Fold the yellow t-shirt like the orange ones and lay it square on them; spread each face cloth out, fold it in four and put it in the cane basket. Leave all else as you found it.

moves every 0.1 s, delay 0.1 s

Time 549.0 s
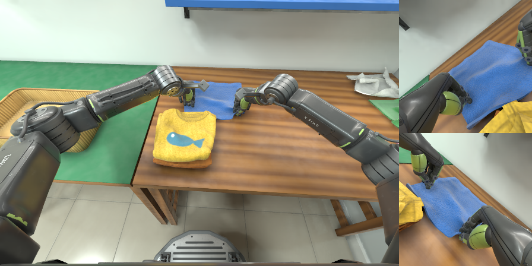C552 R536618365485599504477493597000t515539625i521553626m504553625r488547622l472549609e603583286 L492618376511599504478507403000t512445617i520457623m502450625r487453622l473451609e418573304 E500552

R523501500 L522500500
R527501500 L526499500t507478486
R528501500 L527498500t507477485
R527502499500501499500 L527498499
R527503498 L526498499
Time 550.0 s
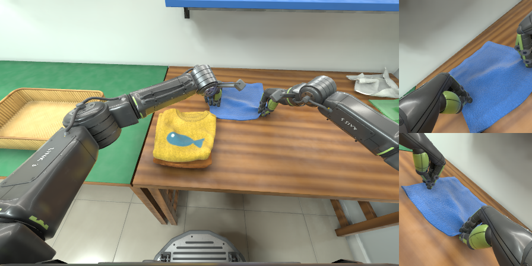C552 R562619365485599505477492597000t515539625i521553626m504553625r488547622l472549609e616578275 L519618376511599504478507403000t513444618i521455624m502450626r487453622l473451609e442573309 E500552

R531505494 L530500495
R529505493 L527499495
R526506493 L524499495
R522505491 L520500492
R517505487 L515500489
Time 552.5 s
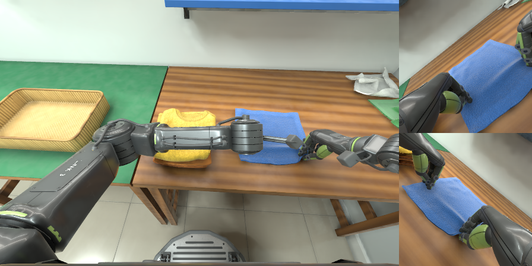C552 R583619317485599505477492597000t516539625i521553626m504553625r488547622l472549609e633545231 L539618328512599505478507403000t513443618i521455624m502450625r487453622l473451609e451584305 E500552

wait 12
R499500498t505541477i498475488m501490495r500500499 L499499499t507480487i497518490m503511494r500499500l500499500
R500499498498500501500t503524489i499488495m500499498r499508500l498507501 L499496499t505495496i499502498m502501497r499491501l498493501
R499498498t500496498i500511500m500513500r499523502l498518501 L499492499t502521505i500484502m500485500r498476502l498481501e501491503
R499497498t499479500i500520499m500515500r500522500l500525500 L499488500t501534506i502470503m499478499r499478500l500479500e500486505
R499497498t499477500i500520499m500516500r501517499l502518499 L499487500t501537508i501475503m500480501r501486499l501483500e501485506
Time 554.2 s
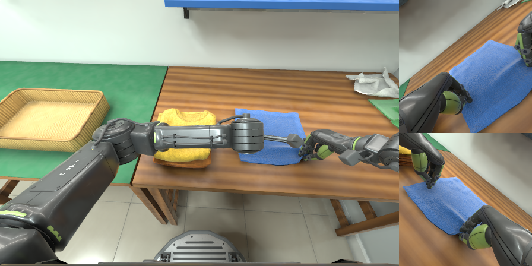C552 R583619317484599503477494597005t515539623i521558626m504560625r487562623l470561610e632545231 L539616327511599504478507403000t513444616i521454622m503445624r486438624l471439610e451581306 E500552

R499497497i500515499m500512501r501510498l502510499 L499488500i501478504m500484502r502491498l501491499e501487505
R498496497t500494500i500505499m500507500r500505499l501504499 L499490500t501515502i499491500m501495501l501494499e501491503
R498496497 L499492499m501498500l501496499e501494502
R499497498t500501500i500499500 L499494499i499496500r500499500e501494502
R499497498 L499495500e501490503
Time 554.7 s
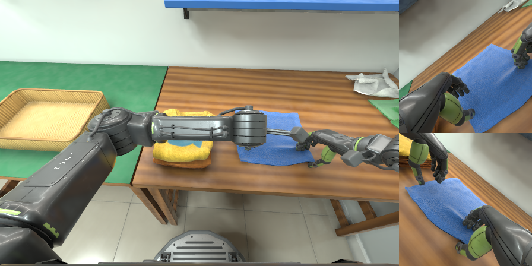C552 R583617315484599503477494597041t515518624i521575625m504575625r488575621l472576609e632544230 L539612327512599504478507403038t515480625i522427626m504426626r488425621l472424609e451577308 E500552

R499496499 L499496500e501490503
R499496499 L499497499e501492502
R499496499 Le502495501
R499495500
R499494500
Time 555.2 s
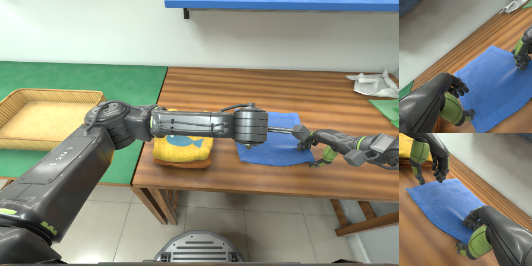C552 R583616315484599503477494597041t515519624i521574625m504575625r487575621l472577609e632543229 L539610327511599504478507403040t515481624i521426626m504426625r488425621l473423609e451573309 E500552

R499493499
hold
L499499500
hold
hold
hold
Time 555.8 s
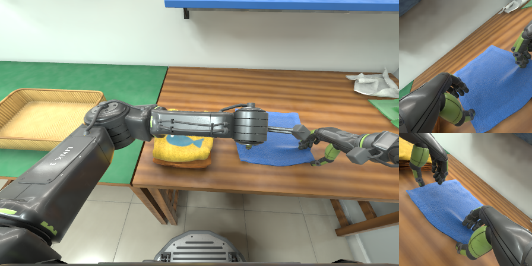C552 R583614315484599503477494597041t515519624i521574625m504575625r487575621l472577609e632542229 L539610327511599504478507403040t515481624i521426626m504426625r488425621l473423609e451573309 E500552

hold
R498499500
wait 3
R500497500500502499500 L499498497
R501494501500504498500 L498497495499499500500
R501491503499505498500 L498496493e502495501
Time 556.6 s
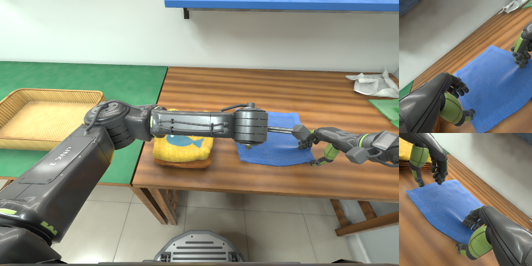C552 R583614315485599503478494597041t515519624i521574625m504575625r487575621l472577609e632542229 L539610327511599504478507403040t515481624i521426626m504426625r488425621l473423609e451573309 E500552

R502489504499506498500 L497496492498498500500e502491502
R503489504500506498500 L497496492e502491502
R502491503500506498500 L497496493499499500500e502490502
R501493502499504499500 L498496494499499500500e501490502
R500495501499503499500 L498497496e501490502
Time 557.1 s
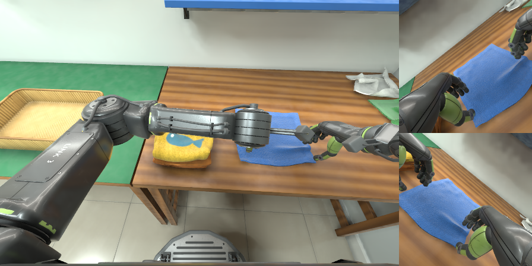C552 R585609317489599503489496599041t515519624i521574625m504575625r487575621l472577609e632543229 L538609323511599502480504402040t515481624i521426626m504426625r488425621l473423609e451569310 E500552

R500497500 L499499497
hold
hold
hold
R499501500t500505500i500496500m500496500r500496500l500495500 L499502499t501495500i500503500m500501500r500505500l500505500
R499504501 L499504498499500500500t501482496i500509498m500504499
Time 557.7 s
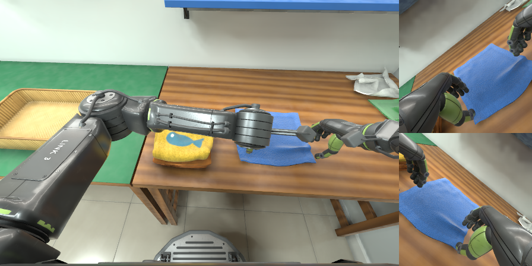C552 R585608318490599503492497600041t515519624i521574625m504575625r487575621l472577609e632543230 L537608322511599501481504402040t515481624i521426626m504426625r488425621l473423609e451566310 E500552

R499508502499500500500i500496500m500496500r500496500 L499508496t500495499i500503499m500501499
R499510502498500500500t501504500m500499500 L500510496498500500500t501483496i500509498m500506499
R499510502t501516496i500492498m500496499 L500510495t500507502i500498501m500502501
R499508502499499500500t500504499i500498500m500499500 L500508496499500501500t501495499i500503500m500502500
R499505501t501513497i500493499m500495499 L499506496t499510502i500496501m500500501
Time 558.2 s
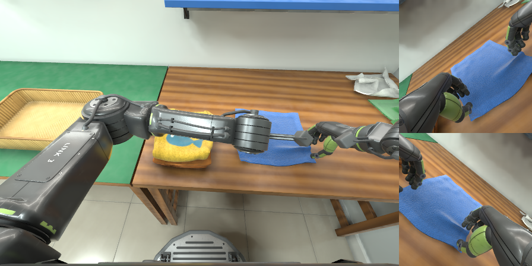C552 R585613319489599501491498600026t515528623i521568625m504570625r487570621l472572609e633546232 L538613321511599499481501402018t516466622i521435624m504431625r488430621l473428609e451569310 E500552

R499503501499500500500t499491502i500504501m500501501 L499504498499500500500
R499501500
Rt499490502
hold
hold
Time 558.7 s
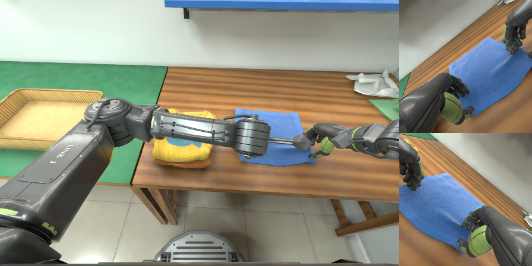C552 R585615319489599499491500600028t515526624i521569625m504569625r487570621l472572609e633548233 L538615320510599498481500402029t515475624i521431625m504431626r488430621l473428609e451570309 E500552

R499500499 L499499499
R499502500 L499502499
R499505500 L500505499
R499507499 L500506499
R499507499 L500506499
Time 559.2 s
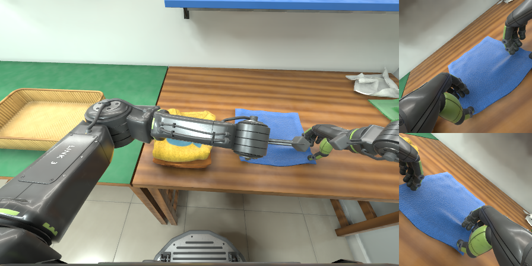C552 R585617320489599499491500600029t515525624i521569625m504569625r487570621l472572609e633548234 L538617320510599498481500402029t515475624i521431625m504431626r488430621l473428609e451571309 E500552

R499506499 L499506499
R498506499 L499505499
R498505499 L499504499
R499505499
R499504499m499501501 Lm499500500
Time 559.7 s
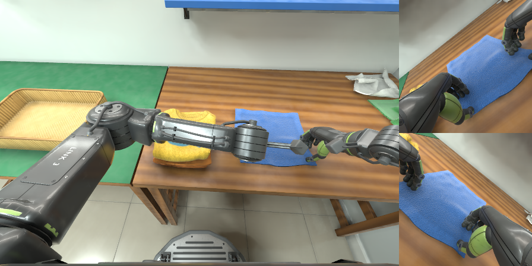C552 R585619320490599500491499600029t514524624i521569625m504569625r487570621l472572609e633549235 L538619320511599498481501402029t515475624i521431625m504431625r488430621l473428609e452573309 E500552

L499502499
R499503499t501500500
Lt501501501
Rt502500501 Lm500499501
hold
R499502499m500502502
Lt501502500
hold
R499503499
Lm500499501
hold
Rt501506500i500496501m500496501r500496500l500495500 Lt500496500i500504500m500504501r500505500l500505500
Ri500496500m500495500 Lt500495500
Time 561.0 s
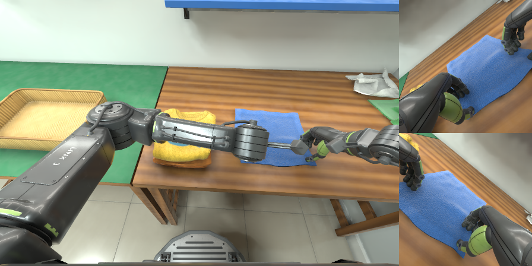C552 R585619320489599500491499600029t515525625i521569625m504569625r487570621l472572609e633549235 L538619320510599498481500402030t515476624i521431625m504431625r488430621l473428609e452573309 E500552

Rt500507500i500495500m500494500r500496500l500495500 Li500504500m500505500r500505500l500505500
Rt499506500i500494500m500494500r500496500l500495500 L499502499t500495500i500504500m500505500r500505500l500505500
Rt499506499m500495500r500496500l500495500 Lt500495500i500504500m500505500r500505500l500505500
Rt499507499i500494500m500495500r500496500l501495500 Li500504500m500505500r500505500l500505500
R500502499t500507499i500493499m500495500r500496500l501495500 Lt500495500i500504500m500505500r500505500l500504500
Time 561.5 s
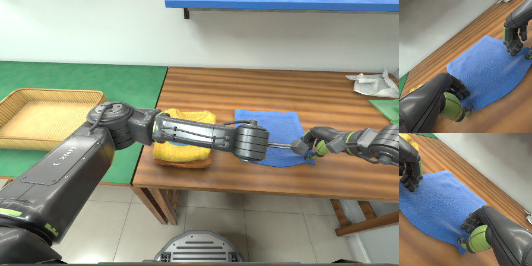C552 R585619320489599500491499600015t515531625i521562626m504561625r487564621l472564609e633549235 L538618320510599498481500402017t515470625i521437625m504437625r488438622l472436609e452573309 E500552

Ri500493499m500495500r500496500l500495500 Lt500495499i500504500m500504500r500505500l500504500
R500503499t500501499i500494499m500495500r500496500l500496500 Lt500495499i500504500m500504500r500505500l500505500
Ri500495500m500499500r500496500l500496500 Lt500495500i500504500m500504501r500505500l500505500
R499503499t500499500i500496500m500501500r500496500l500495500 Li500505500m500504500r500505500l500505500
Ri500495500r500496500l500495500 Lt500496500i500505500m500504500r500505500l500505500
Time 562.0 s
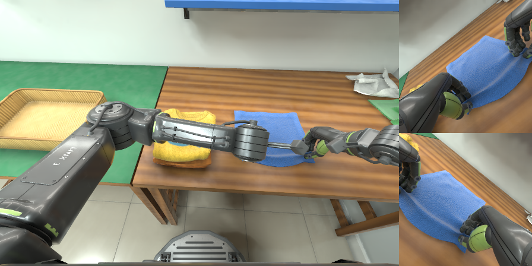C552 R585619320489599500491499600005t515534624i521554625m504556625r487557621l472557609e633549234 L538619320511599498481500402005t515464624i521443625m504444625r488445622l472444609e452573309 E500552

Ri500494499r500496500l500495500 Lt500494500i500506500m500505500r500506500l500505500
Rt500501500i500495499r500495500 Lt500493499i500507499l501505500
Rt501517494i499491496m500497499r500494500 Lt500498499i500505499m500505500
Rt504532486i498484492m500492497 Lt501480493i499512496m500505498
Rt506542477i497478488m501489495 Lt503465484i498520491m501508495
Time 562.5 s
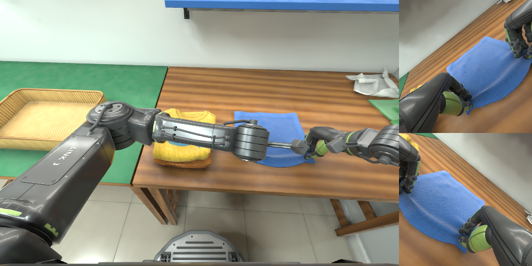C552 R585619320489599500491499600004t515534625i521550626m504556624r487551622l472550609e633549235 L538618320511599498481500402002t516464626i521446627m504448626r487452622l473451609e452573309 E500552

Rt506539479m501491496 Lt506453474i497526487m501511493
Ri497476488l500499500
Rt506538479m500491496r500499500
Rt506538478i496475487m500490495
Rt506539478
Ri496474487m501489495 Lm501512494
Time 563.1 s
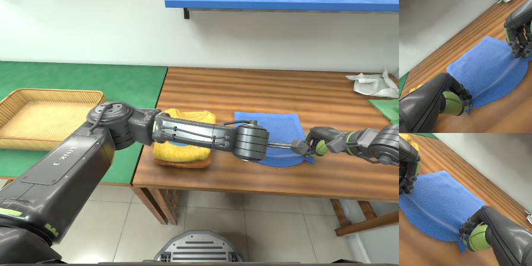C552 R585619320489599500491499600000t514539623i522552626m504554624r488547621l472549609e633549235 L538618320511599498481500402000t516462625i522446627m504448625r488452622l473451609e452573309 E500552

hold
hold
Lt505455474i497528486
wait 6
R500498499 L498497500
R500493499 L498493501
R500487500 L499487502
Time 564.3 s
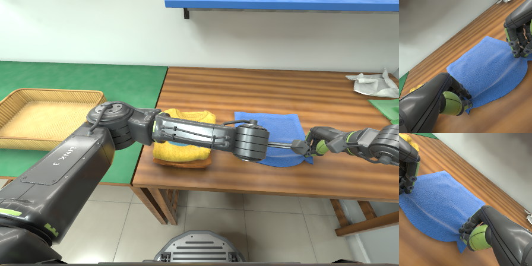C552 R585618320489599500491499600000t514541623i522551626m504554625r488547621l472549609e633549234 L538618319511599498481500402000t515461625i521446627m502450625r488453622l473451609e452572309 E500552

R500482501t507531481m502485493 L499482503
R500480503t508528483 L500480505
R500481505m501485492 L500482508
R500482509500500499500 L500483511e503482503
R500484512 L500484514e502474504
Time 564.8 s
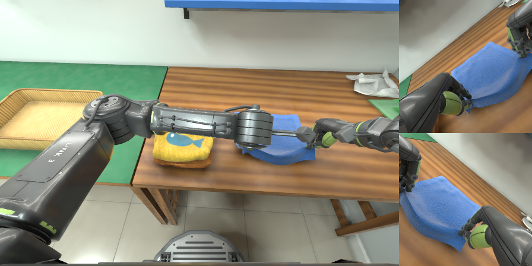C552 R585610321489599499491500600000t513550620i521544624m506557627r488547621l472549609e633548234 L538610322510599498481500402000t515461625i521446627m502450625r488453622l473451609e452568310 E500552

R500485513 L500485516500499500500e501479503
R500487514499500500500 L500487516
R501489514 L501489516500500500500
R501490514499500500500 L500490517
R500492515499500499500 L500491517499500500500e501486501
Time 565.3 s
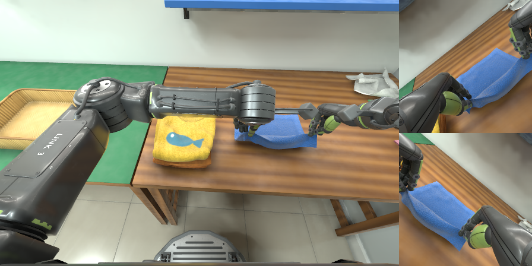C552 R586603328490599498491501600000t512550620i521544623m505557627r488547621l472549609e633554239 L539603331510599497482499402000t515461625i521446627m502450625r488453622l473451609e452560311 E500552

R500493515498500499500 L500493518498500500500e503482501
R501494514 L500494517498500500500e503489500
R501495513498501500500 L500495515498500500500e506494500
R500497510 L500497511498500500500e506497500
R499498507499500500500 L500499507e505500500
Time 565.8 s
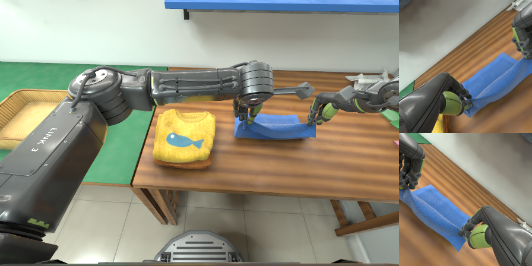C552 R587601336490599495491505600000t512550620i521544623m505557627r488547621l472549609e631561249 L540600340509599494481496402000t515461625i521446627m502450625r488453622l473451609e453554311 E500551

Re499501503 L500497503500500500500e503500499
hold
hold
hold
hold
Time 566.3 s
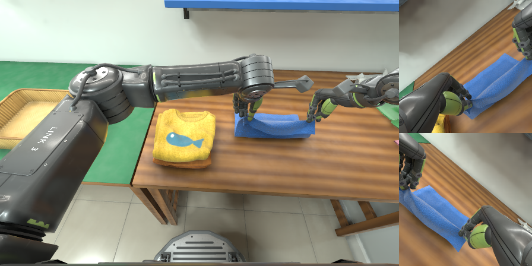C552 R587600338490599494491506599000t512550620i521544623m505557627r488547621l472549609e630563251 L540600342509599493482495402000t515461625i521446627m502450625r488453622l473451609e453554311 E500552

hold
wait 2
R499499502 L499499503
R499501505501500500500 L499500507499500500500
R498502507502500500500 L500501510498500500500
R498503509503500500500 L501502513498500500500
